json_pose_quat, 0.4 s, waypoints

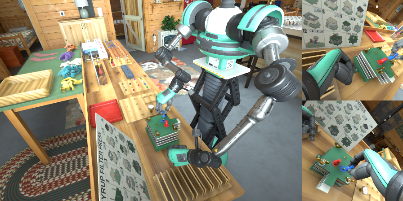R 405 68 150, 6 -8 -100, 100 -1 6, 5, tips 15 35 124, 24 54 125, 6 56 126, -10 43 56, -22 42 51. L 451 247 86, -34 -75 -56, -94 30 17, 0, tips 21 -44 80, 17 -47 124, 7 -44 74, -10 -40 66, -22 -38 60. Base. Camera 735 661 719, -33 -74 -58, -90 44 -5
{"right": {"position": [0.405, 0.068, 0.150], "rotation": [0.047, 0.712, 0.701, -0.006], "gripper": 0.005, "thumb": [0.015, 0.035, 0.124], "index": [0.024, 0.054, 0.125], "middle": [0.006, 0.056, 0.126], "ring": [-0.010, 0.043, 0.056], "little": [-0.022, 0.042, 0.051]}, "left": {"position": [0.451, 0.247, 0.086], "rotation": [0.417, 0.555, -0.689, 0.211], "gripper": 0.000, "thumb": [0.021, -0.044, 0.080], "index": [0.017, -0.047, 0.124], "middle": [0.007, -0.044, 0.074], "ring": [-0.010, -0.040, 0.066], "little": [-0.022, -0.038, 0.060]}, "base": [0.000, 0.000, 0.000]}

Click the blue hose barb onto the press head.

{"right": {"position": [0.408, 0.073, 0.144], "rotation": [0.048, 0.711, 0.702, -0.004], "gripper": 0.000, "thumb": [0.016, 0.042, 0.122], "index": [0.022, 0.049, 0.123], "middle": [0.006, 0.049, 0.122], "little": [-0.021, 0.042, 0.051]}, "left": {"position": [0.451, 0.246, 0.086], "thumb": [0.022, -0.044, 0.081], "index": [0.018, -0.048, 0.124], "ring": [-0.010, -0.040, 0.067]}}
